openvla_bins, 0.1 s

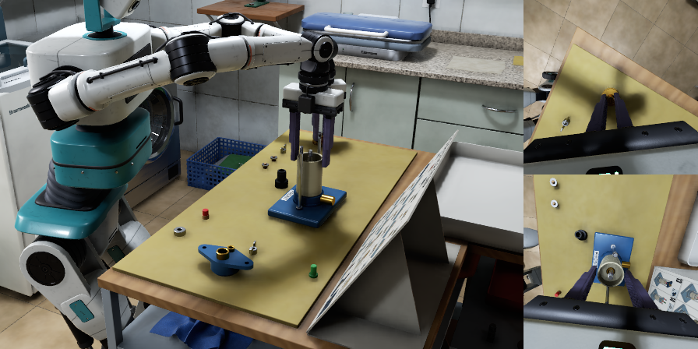R 112 -39 1441, -1 91 42, 88 21 -42, 67. L 175 -116 1861, -1 91 42, 98 -8 19, 17. Base. Camera 713, 1 -91 -42

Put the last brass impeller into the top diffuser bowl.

128 119 124 128 128 128 147 127 123 121 128 130 129 0 128 128 128
